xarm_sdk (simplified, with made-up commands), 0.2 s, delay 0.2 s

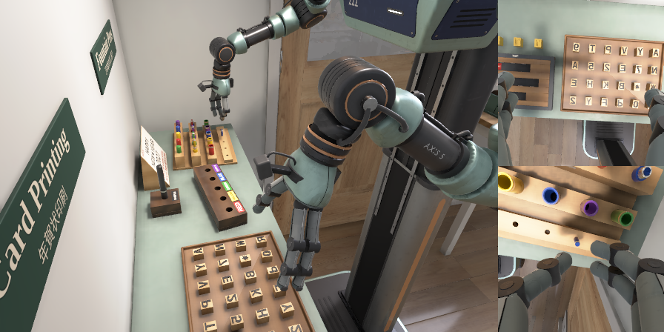R 337 -506 112, 6 -10 -99, 26 -96 11, 18, tips 0 -18 145, 12 18 147, -12 17 146. L 401 264 269, 37 0 -93, 0 -100 0, 126, tips 0 75 145, 12 -74 147, -12 -74 147. Base. Camera 527 576 625, -22 -80 -56, -96 27 0
right.set_servo_cartesian([337.4, -506.1, 112.3, 173.8, -1.9, 15.1])
right.set_gripper_position(120)
right.move_thumb(0.0, -17.8, 145.2)
right.move_index(11.5, 17.6, 147.0)
right.move_middle(-11.5, 16.8, 146.4)
left.set_servo_cartesian([401.4, 264.2, 268.7, 179.9, -21.8, -0.1])
left.set_gripper_position(850)
left.move_thumb(0.0, 75.1, 145.4)
left.move_index(11.5, -74.1, 146.5)
left.move_middle(-11.5, -74.1, 146.5)
base.move(0.0, 0.0, 0.0)

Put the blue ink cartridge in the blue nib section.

right.set_servo_cartesian([326.6, -509.3, 70.2, 174.1, -1.2, 15.0])
right.set_gripper_position(122)
right.move_thumb(0.0, -17.6, 145.1)
right.move_index(11.5, 17.5, 147.0)
right.move_middle(-11.5, 16.7, 146.6)
left.set_servo_cartesian([402.6, 264.7, 268.1, 179.9, -21.8, -0.1])
base.move(0.1, 0.0, 0.0)
